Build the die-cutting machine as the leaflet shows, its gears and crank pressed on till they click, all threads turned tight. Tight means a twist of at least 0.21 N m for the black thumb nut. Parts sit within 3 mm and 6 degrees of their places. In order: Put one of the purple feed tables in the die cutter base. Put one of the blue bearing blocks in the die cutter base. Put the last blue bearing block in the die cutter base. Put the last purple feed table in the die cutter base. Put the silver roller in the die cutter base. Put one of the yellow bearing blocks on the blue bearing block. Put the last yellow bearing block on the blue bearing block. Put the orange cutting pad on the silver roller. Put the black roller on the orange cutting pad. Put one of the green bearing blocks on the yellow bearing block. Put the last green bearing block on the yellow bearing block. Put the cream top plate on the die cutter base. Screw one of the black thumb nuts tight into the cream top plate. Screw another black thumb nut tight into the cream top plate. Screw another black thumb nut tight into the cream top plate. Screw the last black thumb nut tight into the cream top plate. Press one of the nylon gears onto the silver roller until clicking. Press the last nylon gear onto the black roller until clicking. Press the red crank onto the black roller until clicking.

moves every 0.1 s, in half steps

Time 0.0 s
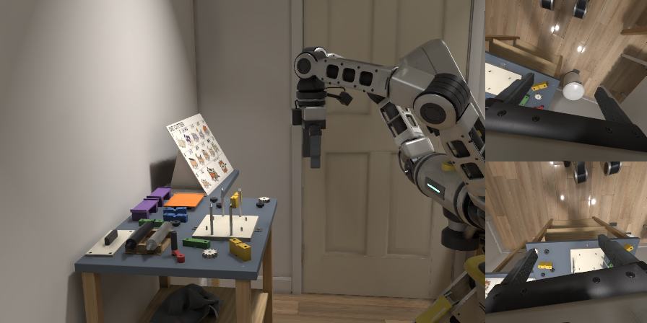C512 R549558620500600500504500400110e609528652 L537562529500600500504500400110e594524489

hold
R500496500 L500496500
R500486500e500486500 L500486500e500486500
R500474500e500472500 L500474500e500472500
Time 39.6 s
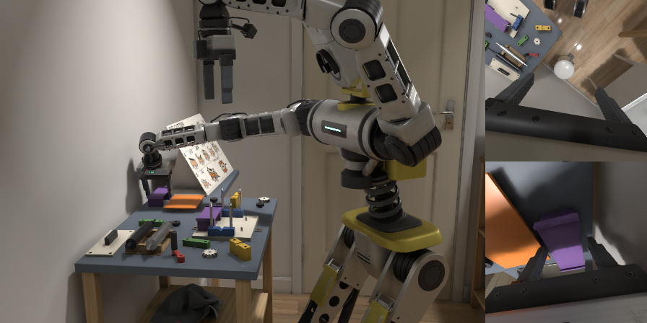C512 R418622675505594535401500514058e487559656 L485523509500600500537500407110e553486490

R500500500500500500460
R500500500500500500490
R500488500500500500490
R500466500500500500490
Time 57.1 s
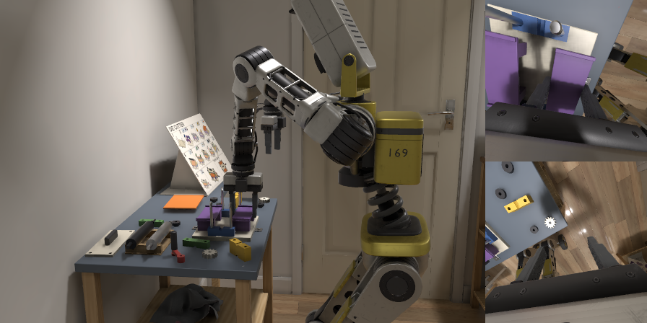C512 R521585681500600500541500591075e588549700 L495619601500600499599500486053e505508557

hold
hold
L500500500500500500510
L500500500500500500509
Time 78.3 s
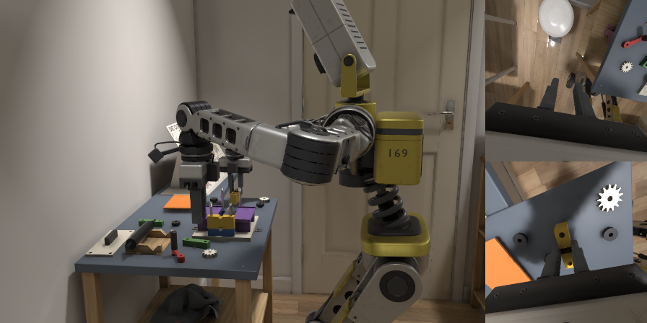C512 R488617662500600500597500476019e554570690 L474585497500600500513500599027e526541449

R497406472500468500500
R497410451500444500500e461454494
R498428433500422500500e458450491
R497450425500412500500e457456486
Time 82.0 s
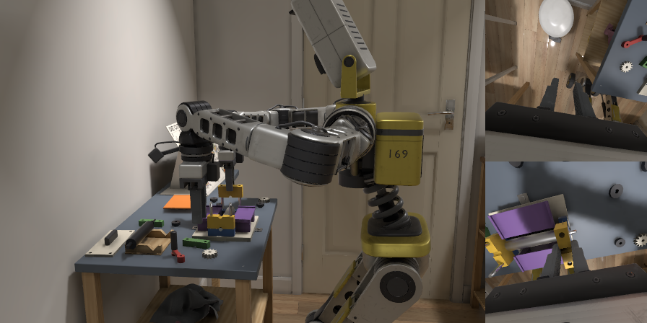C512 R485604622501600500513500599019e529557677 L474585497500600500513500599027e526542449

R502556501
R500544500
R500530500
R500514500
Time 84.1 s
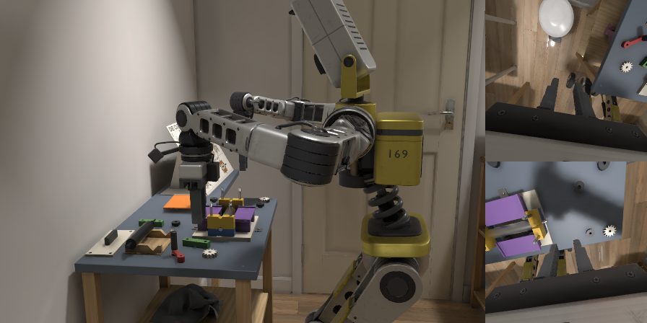C512 R497590641500600500513500599027e547551691 L474585497500600500513500599027e526542449

R555488591
R553488593e602484537
R555490591
R553490590
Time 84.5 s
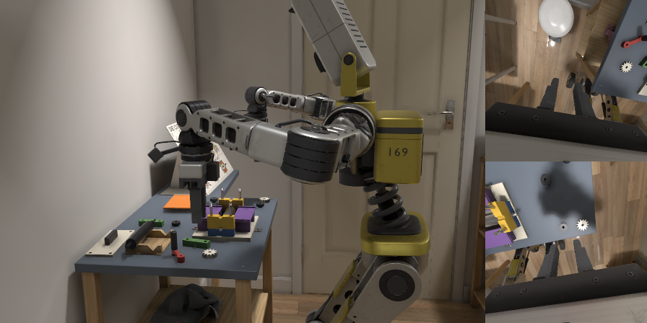C512 R509588661500600500513500599027e568548699 L474585497500600500513500599027e526541449

R553490590
R550488587
R541490570
R529494550502500501500
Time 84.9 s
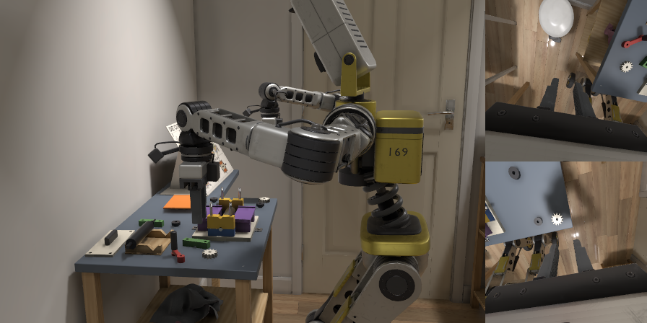C512 R519586678500600500512500599027e586546700 L474585497500600500513500599027e527541449

R514496527
hold
hold
hold
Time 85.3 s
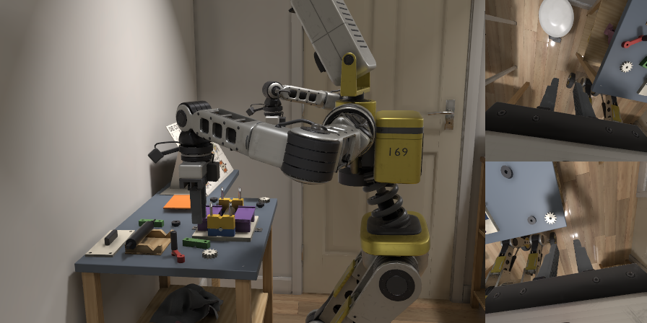C512 R521585682500600500512500599027e589546700 L474585497500600500513500599027e527541449

hold
hold
B500500491
B500500476
R502500501 B500500459
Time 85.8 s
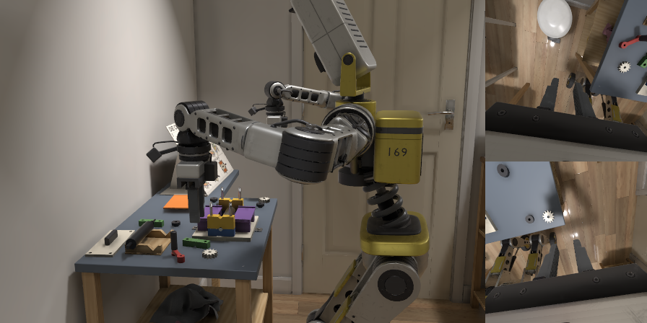C512 R525585683500600500515500599027e593546699 L472585500500600500516500599027e523541450

L499500502 B500500446
R502500501 L499500502 B500500437
R502500501 B500500432
R503500500500502500500 L500500503 B500500432
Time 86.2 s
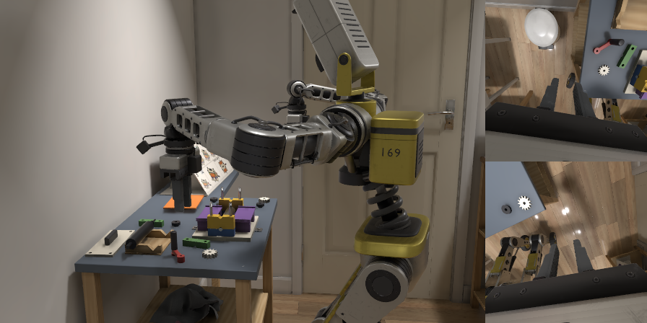C512 R546585691500600500533500594027e617546695 L462585521500600500533500594027e503541463

B500500437
R500500500 L500500500 B500500447
L500500497 B500500460
R497500500 B500500476
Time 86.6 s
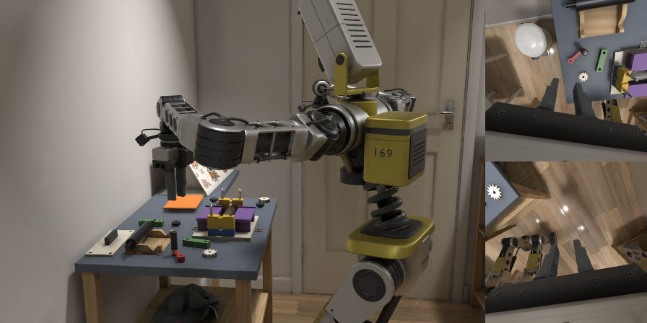C512 R567585695500600500548500587027e637546687 L456585541500600500548500588027e486541477

L500500497
R496500499498498499500 L500500497
R498500499
R500500500500500500500
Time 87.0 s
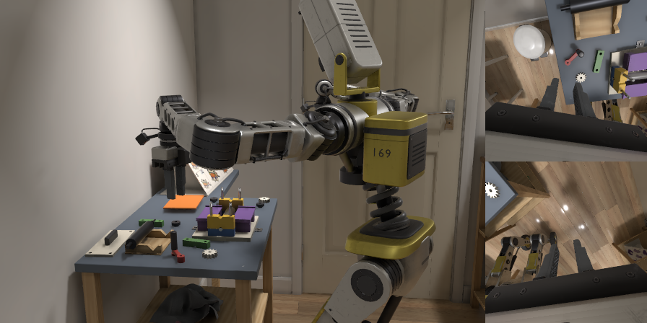C512 R568585695500600500549500587027e638546687 L455585542500600500549500587027e485541478

hold
hold
L485500521504498501488
L470502546512496502500
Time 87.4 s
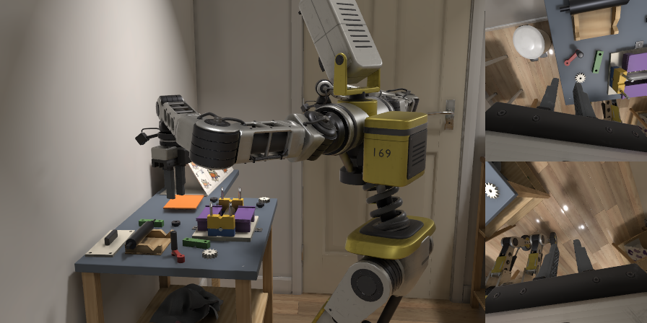C512 R568585695500600500549500587027e638546686 L454585544500600501549499587027e484540479

L459506575517496501500
L451508597523496501500
L453512611527494502500
L457516615528494500500e462474562
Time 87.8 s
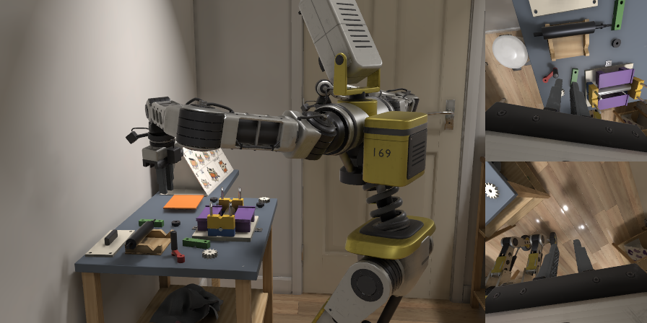C512 R568585695500600500549500587027e638546686 L445587563499599516546486588015e477534489

L466518617530496498500e464480566
L473520618531494497500
L480524618531494494500
L483526618532492493500
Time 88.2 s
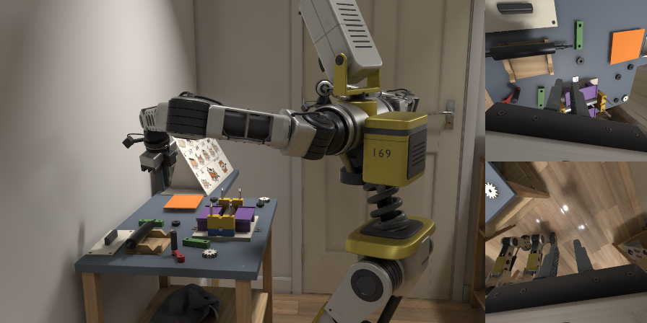C512 R568585695500600500549500587027e638546686 L439591588502593536542466584015e469531504

L489530618532492490500
L495532617533490488500
L499534618534488487500
L503538616534484484500
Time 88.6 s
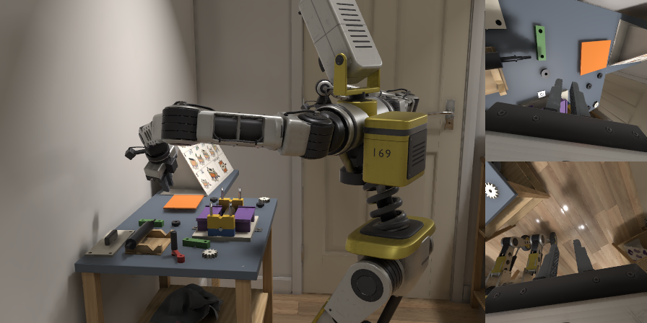C512 R568585695500600500549500587027e638546686 L438598614507582557532444577015e464538518

L506542613535480479500
L506544606533480478500
L505540582528480482500
L504532558521484487500
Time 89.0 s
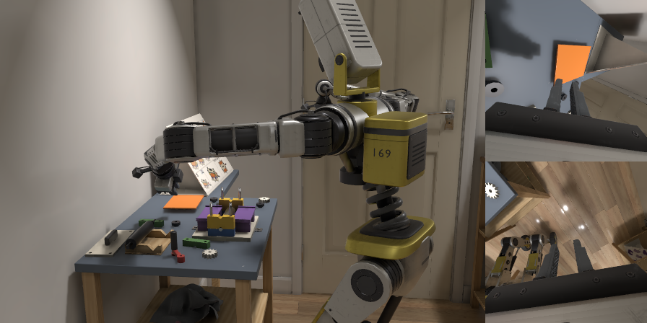C512 R568585695500600500549500587027e638546686 L440607635509566575512425565015e463551531

L502518530512490492500
hold
hold
hold
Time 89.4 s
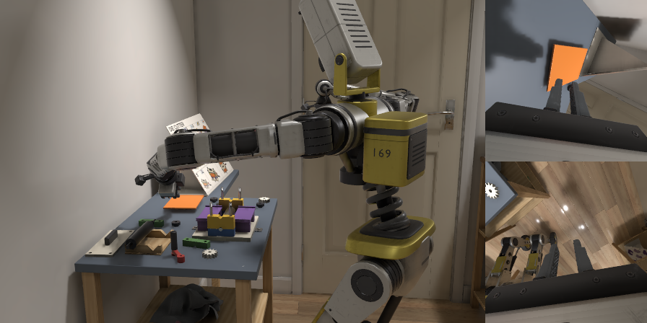C512 R568585695500600500549500587027e638546686 L440610639508562578506421562015e463554533

L500522503
L501546508
L501562511
L500560513502498501500
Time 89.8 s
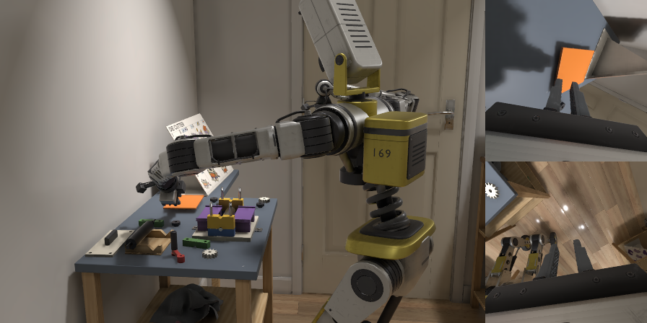C512 R568585695500600500549500587027e638546686 L440618641508562578506421562015e464560535

L500546513
L502528517
L500514518
L500504518
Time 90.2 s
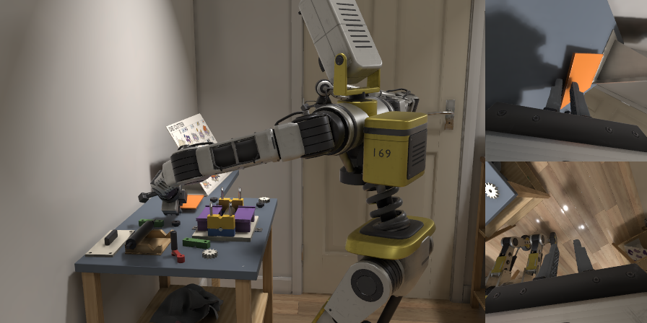C512 R568585695500600500549500587027e638546686 L440625644507561579506421561015e465565540

L501500511
hold
hold
hold
L500500500500500500484
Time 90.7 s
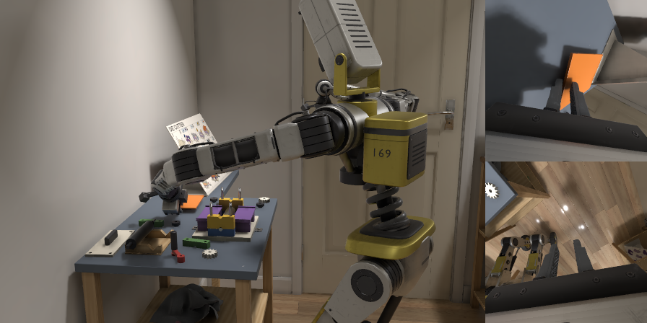C512 R568585695500600500549500587027e638546686 L440625645507562579506421561015e466565541

hold
hold
hold
L501494498507500498500
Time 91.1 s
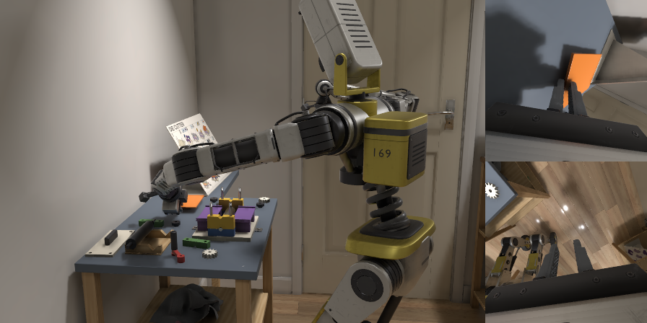C512 R568585695500600500549500587027e638546686 L440624645507561579506420560009e466565541

L501474498524500496500
L502460501537502496500
L501454506544502497500
L499448504538500498500
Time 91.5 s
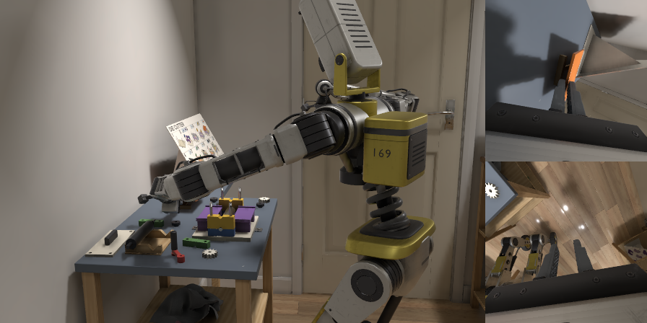C512 R568585695500600500549500587027e638546686 L441617646509540591504408539005e468575534

L499436502523498498500
L507420504511494499500
L525404507506488499500
L547412512506480499500
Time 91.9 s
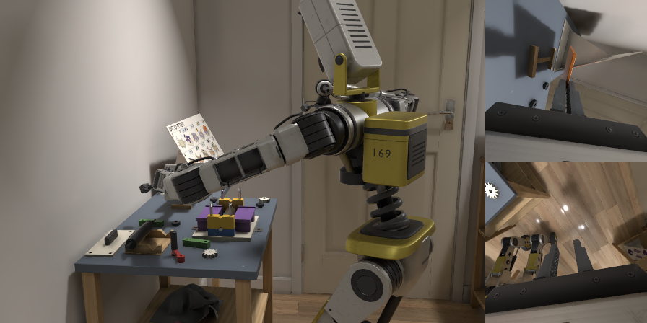C512 R568585695500600500549500587027e638546686 L443601647504529596502404529004e467571528

L565430515510474500500
L580452516513470500500e482414509
L588468515514464501500e490446531
L595488516512458502500e498492556
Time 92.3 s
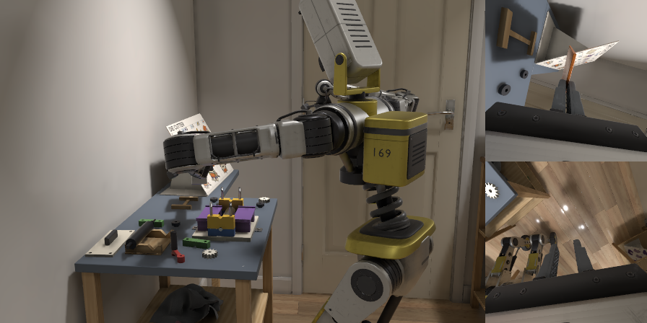C512 R568585695500600500549500587027e638546686 L459590650482521596496402520004e463554529

L598492516510456503500e505522576
L599490514512456505500e516540601
L599488514512456507500
L599486514512456507500
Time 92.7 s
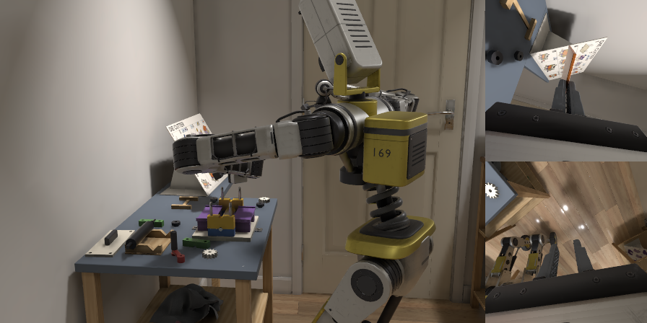C512 R568585695500600500549500587027e638546686 L478588652455514588494401513004e466561549

L599486514512456507500
L599492514514456509500e591564634
L595508513511458509500e606556623
L583524509508466509500e605562586
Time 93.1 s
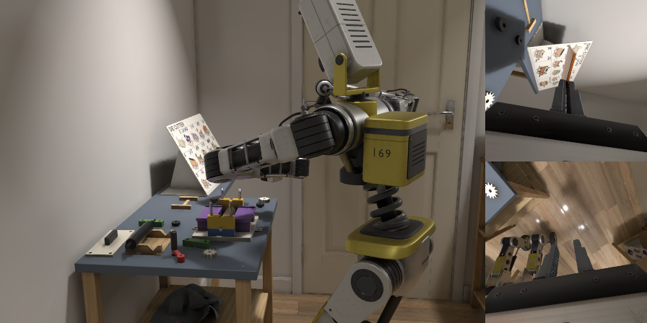C512 R568585695500600500549500587027e638546686 L499587655429504570497400503004e484574576

L550538502506480505500e576564534
L518542500503492503500e541552500
L501526498e515528494
L500508500500500500500
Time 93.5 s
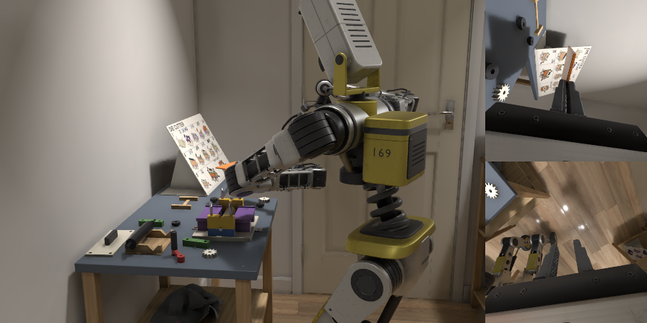C512 R568585695500600500549500587027e638546686 L508595655420500560500400500004e495585579

hold
hold
B499500502
B496500510
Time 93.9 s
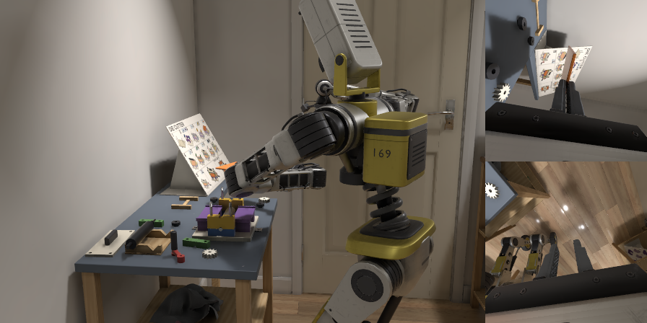C512 R568585695500600500549500587027e638546687 L508595655420500560500400500004e495585579

B490500524
R498500499 B483499539
B477499552
B473499563
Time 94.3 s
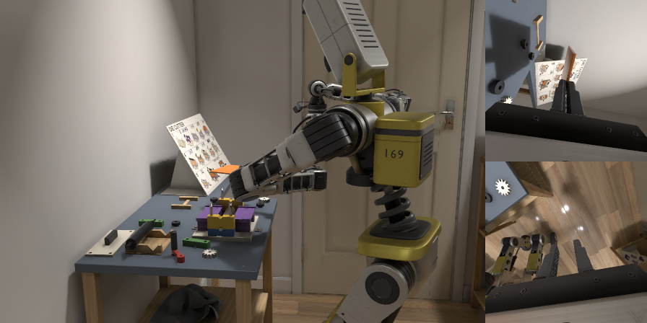C512 R560585690500600500540500592027e630546688 L505595643414500551500400500004e500585567

L498498499502498501500 B471498570
R498500499 B470498573
L500500500 B469498572
B471498569
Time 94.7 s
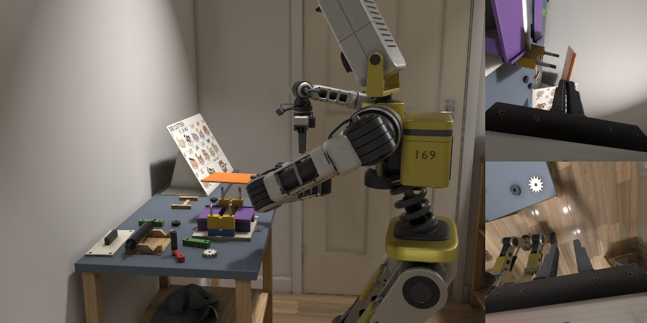C512 R546585676500600500519500598027e615546690 L501595619405500531500400500004e513585543

B474498563
B478499553
R500500500 B483499540
L502500501 B489500525
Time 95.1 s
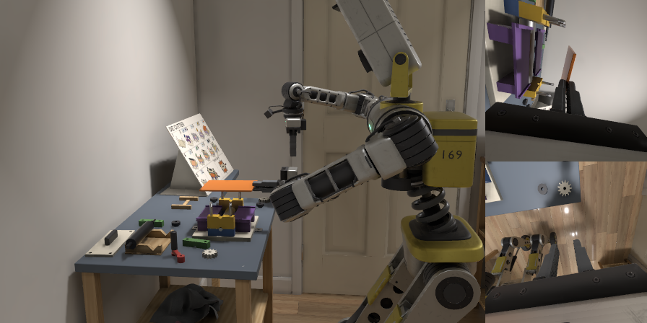C512 R537585664500600500503500600027e603546689 L503595600401500515500400500004e526585528

R500500503 L500500503 B496500510
R502500504 L500500503
hold
hold
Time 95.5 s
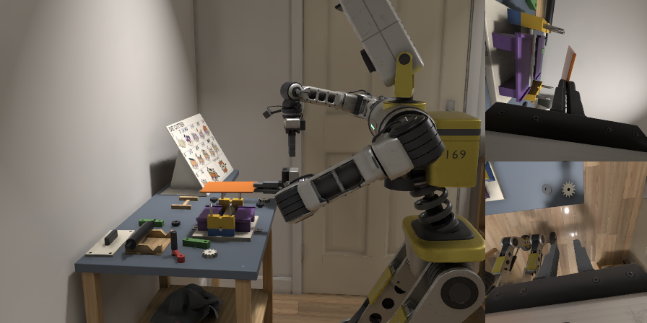C512 R537585663500600500502500600027e602546688 L503595599401500513500400500004e528585526

hold
hold
hold
L500516500e509518495
L500534500e522536489
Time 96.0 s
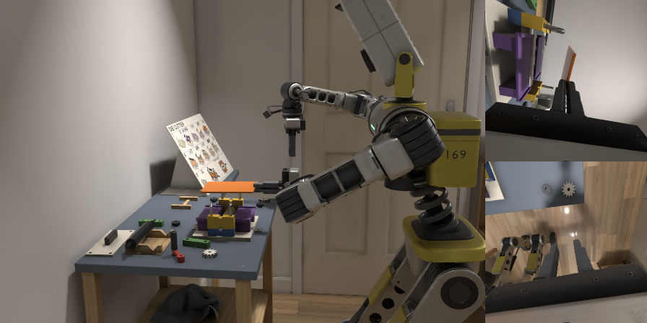C512 R537585663500600500502500600027e602546688 L503596599401500513500400500004e529586526

L498552499e533550485
L498558499e538554485
L501552498e536546488
L501538498e524528493
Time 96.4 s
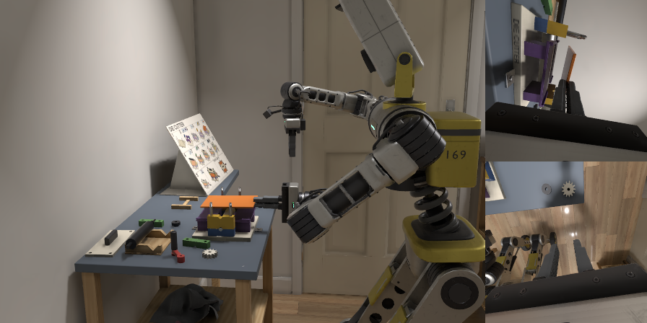C512 R537585663500600500502500600027e602546688 L503607599401500513500400500004e536597523

L500520500
hold
hold
hold
hold
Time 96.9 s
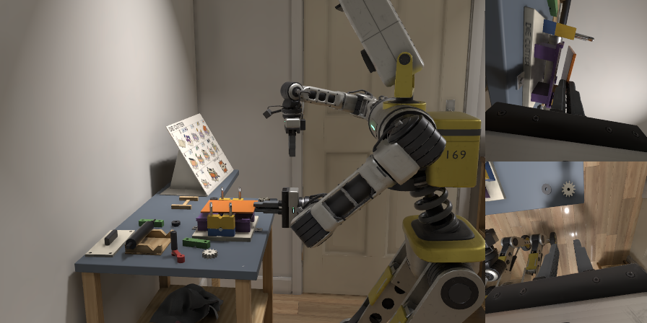C512 R537585663500600500502500600027e602546688 L503610599401500513500400500004e537598523

L503512503506500502500
L503524505512498502500
L503522500509496502500
L501512493
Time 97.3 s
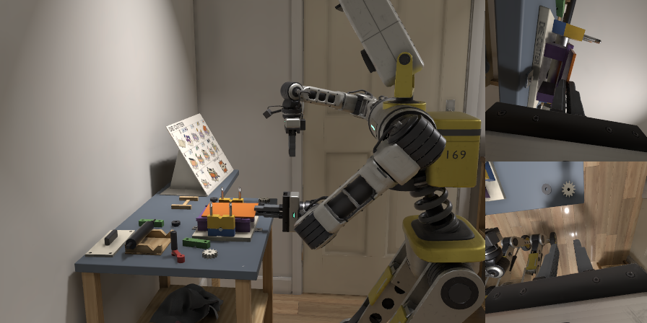C512 R537585663500600500502500600027e602546688 L503613599401499512501400495004e540600524

L499508494494500501500
L500510500489500501500
L499506502490500502500
hold
